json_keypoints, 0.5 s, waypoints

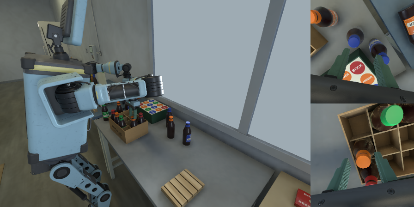R 375 -67 940, -9 0 -100, -1 100 0, 47. L 529 298 996, -5 7 -100, 76 65 1, 47. Base. Camera -25 -883 1444, 54 73 -42, 80 -60 -3
{"right": {"points": [386.0, -67.0, 1059.8, 375.0, -100.8, 940.4, 374.4, -34.2, 940.2]}, "left": {"points": [535.1, 289.1, 1115.2, 554.0, 319.5, 995.8, 503.2, 276.0, 995.5]}, "base": [0.0, 0.0, 0.000]}

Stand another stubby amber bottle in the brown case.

{"right": {"points": [435.2, -105.0, 1115.9, 423.0, -139.5, 996.8, 422.4, -72.9, 996.2]}, "left": {"points": [534.7, 288.8, 1115.7, 553.6, 319.2, 996.4, 502.7, 275.7, 996.0]}, "base": [-0.5, 0.1, 0.000]}
